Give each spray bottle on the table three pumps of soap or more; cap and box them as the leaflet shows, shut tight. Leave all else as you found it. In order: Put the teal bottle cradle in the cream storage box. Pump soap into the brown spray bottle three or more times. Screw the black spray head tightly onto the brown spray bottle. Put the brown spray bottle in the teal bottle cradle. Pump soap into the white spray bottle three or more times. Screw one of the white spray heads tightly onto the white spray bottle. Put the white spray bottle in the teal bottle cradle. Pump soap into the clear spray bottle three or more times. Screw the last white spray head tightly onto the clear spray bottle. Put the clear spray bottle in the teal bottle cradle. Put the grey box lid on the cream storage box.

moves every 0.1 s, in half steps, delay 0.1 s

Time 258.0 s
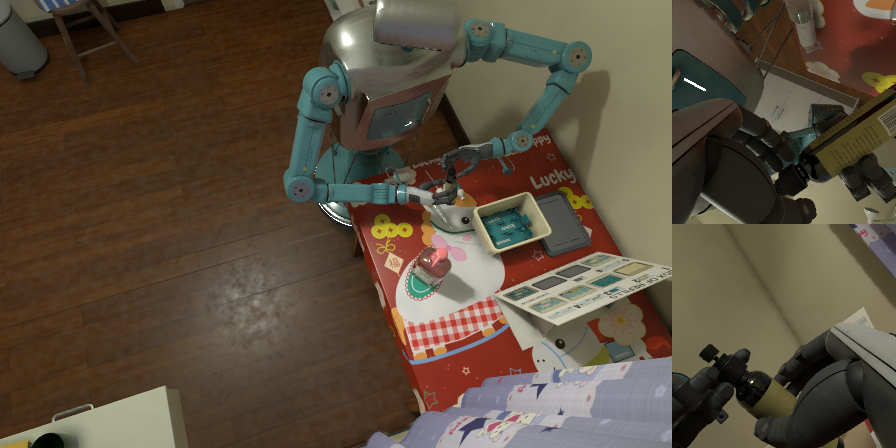C567 R599801409592497538533456417030t515524625i521568626m504569625e479798409 L600790416433497425569461440040t515481624i521426625m504426625e683746489

R499502506507534486500e517538562 L495498503517468494500
R499502504506528489500 L495498503515474495500
L498498502507486496500
R500500502502504498500
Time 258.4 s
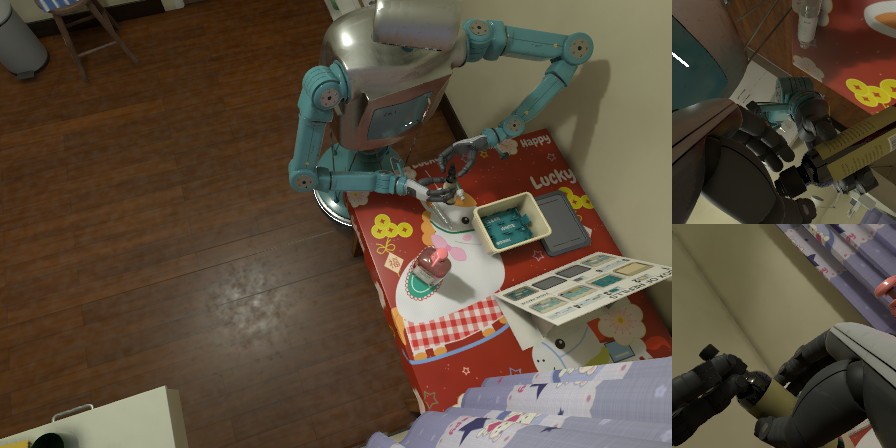C567 R599801409598486516509458410030t515524625i521568626m504569625e482806422 L599790416452510413579463452040t515481624i521426625m504426625e684743493

hold
hold
R500500500
hold
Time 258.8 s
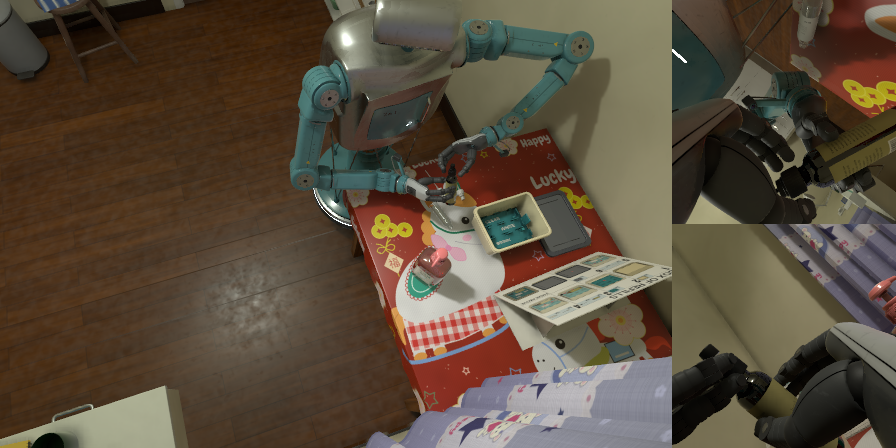C567 R599801409598485514506459409030t515524625i521568626m504569625e482807423 L599790416453511412580463453040t515481624i521426625m504426625e684742494

hold
hold
hold
hold
